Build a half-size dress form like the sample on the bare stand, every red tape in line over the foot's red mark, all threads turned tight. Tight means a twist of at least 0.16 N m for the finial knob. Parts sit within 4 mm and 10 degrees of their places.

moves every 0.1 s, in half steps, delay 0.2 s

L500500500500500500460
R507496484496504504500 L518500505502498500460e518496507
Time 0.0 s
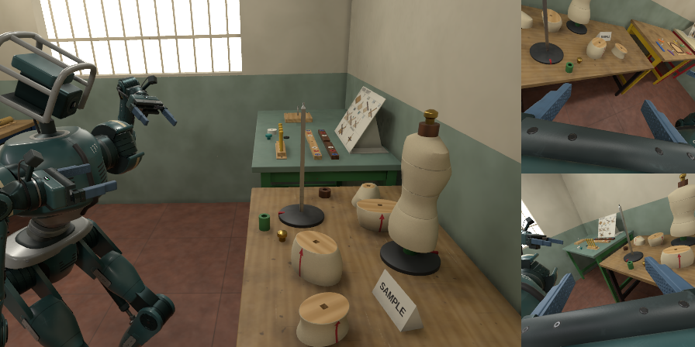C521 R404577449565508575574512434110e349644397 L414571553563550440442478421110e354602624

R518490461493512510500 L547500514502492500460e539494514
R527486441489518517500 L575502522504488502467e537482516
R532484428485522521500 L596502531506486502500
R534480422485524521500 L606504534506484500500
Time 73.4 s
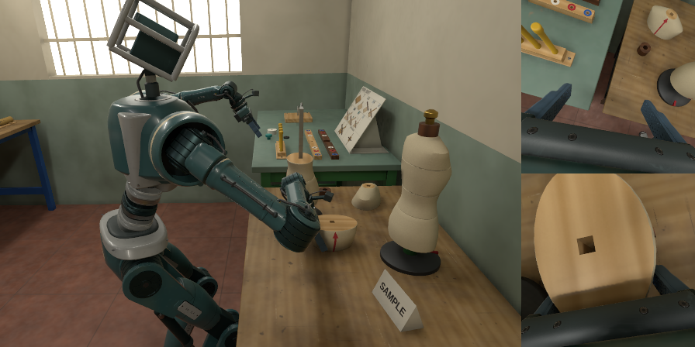C521 R544658502542591499497500400103e517603429 L496599628555584503506500400110e394569637

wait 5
R500500500500500500510 L503498472
L508496438501502498500
L512492412
L514490398499502498500
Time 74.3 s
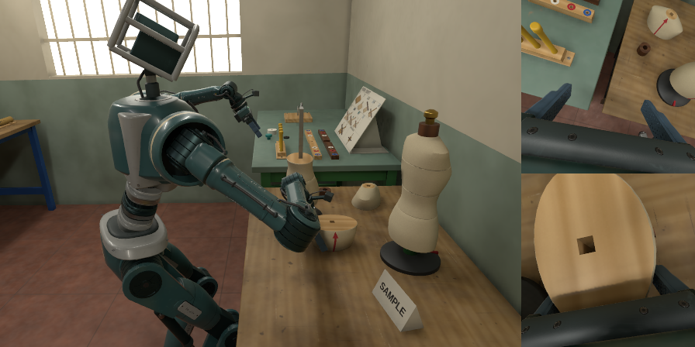C521 R544658502542591499497500400109e517603429 L496599624555583503506500400110e396570637

L514492390
R498496499 L515492388499502498500
R487478501 L515492388e579494491
R475456500 L514492390501502498500
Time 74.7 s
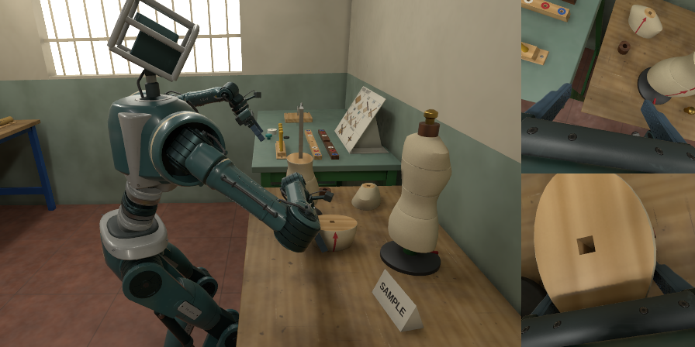C521 R544658502542591498497500400110e517603429 L499597602556583502505500400110e408571637

R471438501 L515492388
R474424495500498500500 L515492388499502498500
R492412483501492496500 L516492389e600492464
R511408472502488492500 L516494389499504498500e602484450
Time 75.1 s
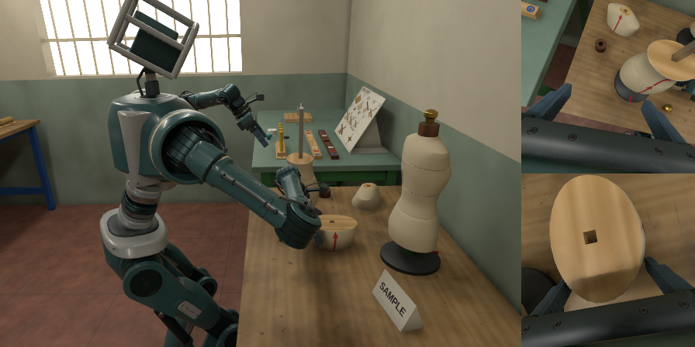C521 R539647502542591499497500400110e518599428 L503596578558582502504500400110e429570632

R527406461504486493500 L520494390
R536406458504484491500 L524496393501502498500
R538408458503482490500 L526498393499502498500
R538408458503482490500 L530498392499502498500
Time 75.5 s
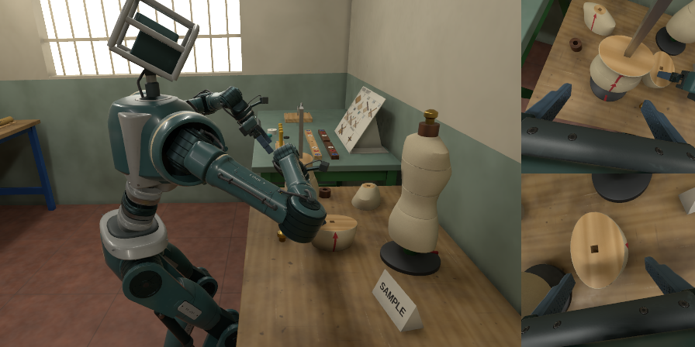C521 R542627496547588505507502400110e517588418 L507594553559581501502500400110e452567618

R538406458505484489500 L532500393499502498500
R538406456505484489500 L533504395501502496500
R538406456504482491500 L537510396501502496500
R538406458504482491500 L540520401499504498500
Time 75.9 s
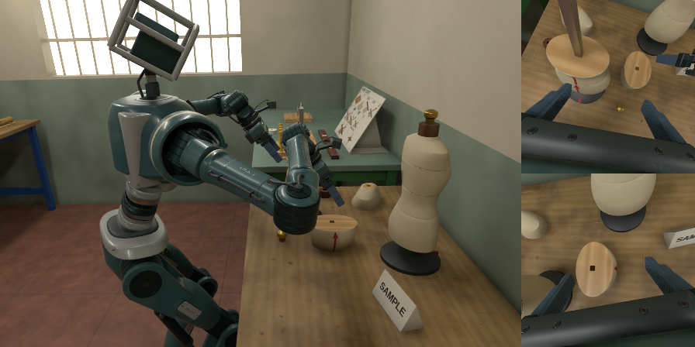C521 R551604485554583515522503402110e511576405 L515595527561580500501500400110e468565598

R536406458505482489500 L544538410499504496500
R536406458503484488500 L545556423
R536408456503484488500 L540576440499504496500
R536408458505482489500 L537592462
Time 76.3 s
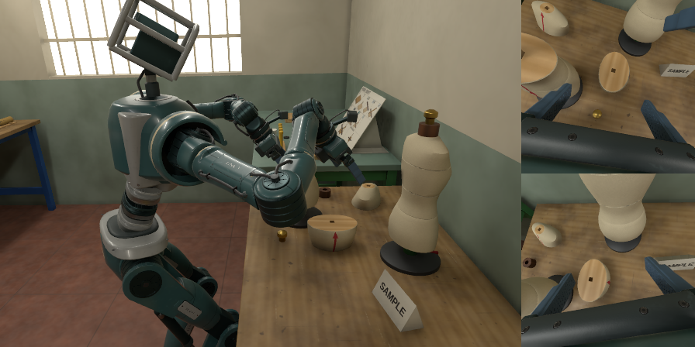C521 R558586477557579524534504406110e503568397 L524601509562578500499500400110e476568579

R536406458505482489500 L531600483499504498500
R536408458503482488500 L528598497
R535408460503482488500 L522582504499502498500
R535408460503484488500 L514560504
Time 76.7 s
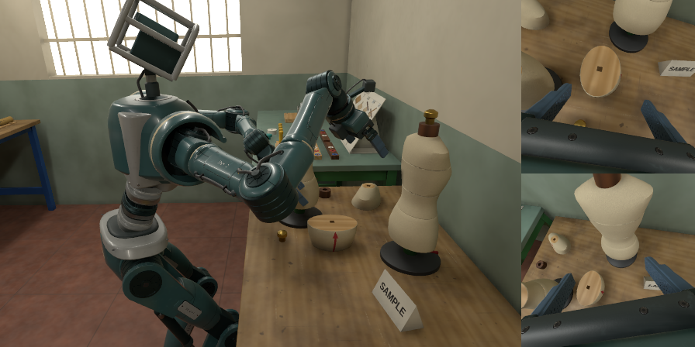C521 R567563466560572535548503412110e501565395 L532623502563577498497500400110e476578574

R533410459503484490500 L505532503
R532416463503484490500 L501512502
R526432472502488492500e530488528 Le499502504
R518452480502492494500e520486520
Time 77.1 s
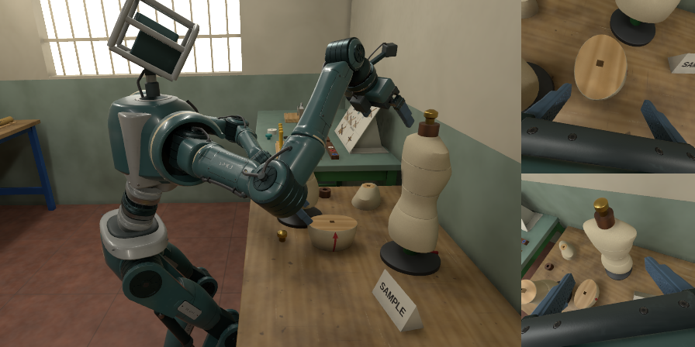C521 R574545458560567543558501418110e508565402 L534632502564577498497500400110e476583573

R509474490501496496500
hold
hold
hold
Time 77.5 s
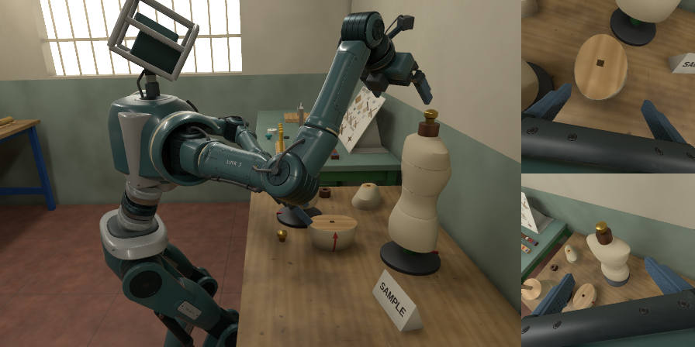C521 R577536455560565548562500422110e511563404 L534632502564577498497500400110e476583573

L506500510
L511500520
R500500500 L513500522501498498500
L512502518
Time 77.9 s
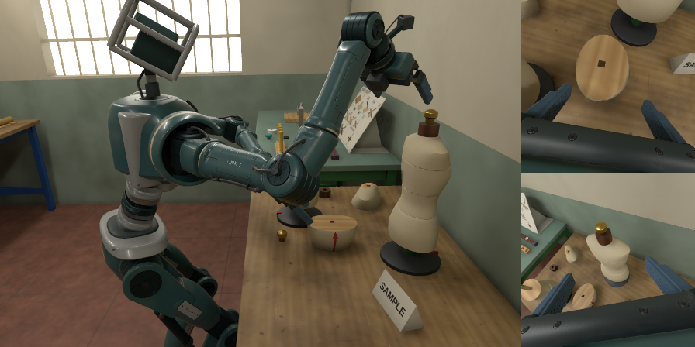C521 R577536455560564547562500421110e511563404 L536632505564577498497500400110e475582575

hold
hold
L500500500
hold
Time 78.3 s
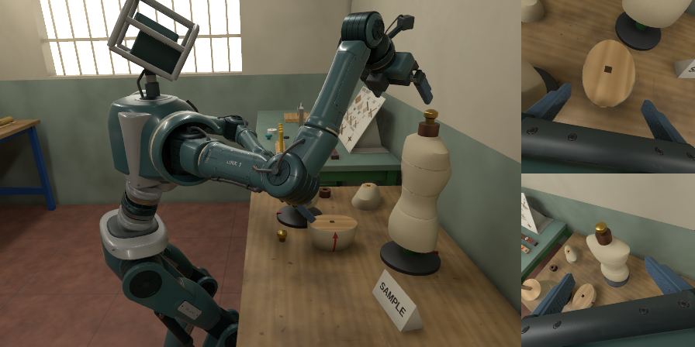C521 R577536455560564547562500421110e511563404 L537632507565576498498500400110e475582576

L500504500
L502526499
L507548498e498518491
L511560499e497524487
L515562500e496528484
L519554499
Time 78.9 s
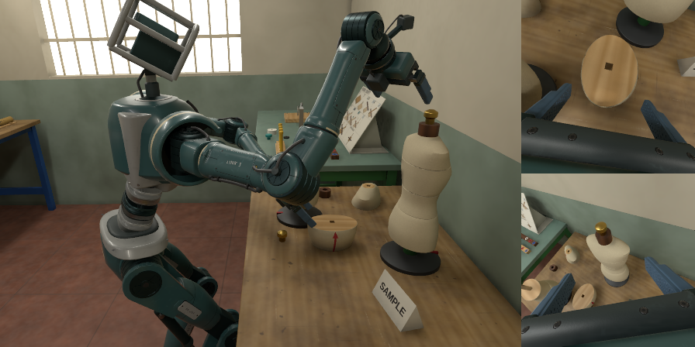C521 R577536455560564547562500421110e511563405 L538639507565576499498500400110e475586574

L523544498
L527536499
L527534499
L527532499
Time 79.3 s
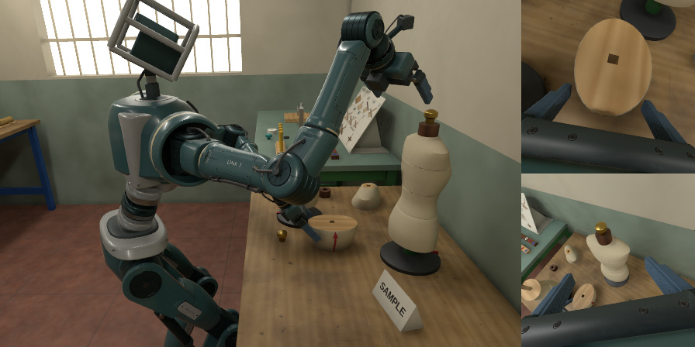C521 R577536455560564547562500421110e511563405 L543651507564576499498500400110e474591570

L523528498
L515516500
hold
L500500500
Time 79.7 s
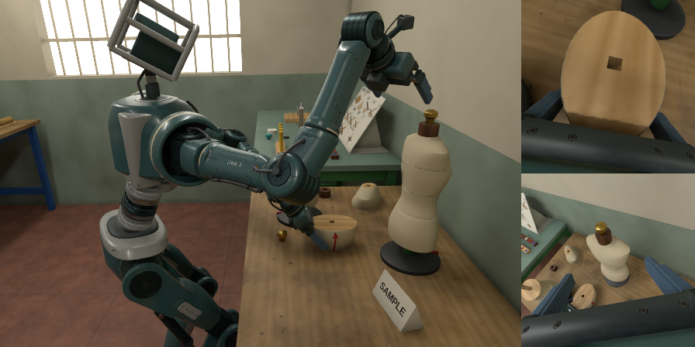C521 R577536455560565547562500421110e511563405 L548657506564577499498500400110e473594566

L500500500500500500460
L500500500500500500460
L500500500500500500460
L500500500500500500490
L500500500500500500490
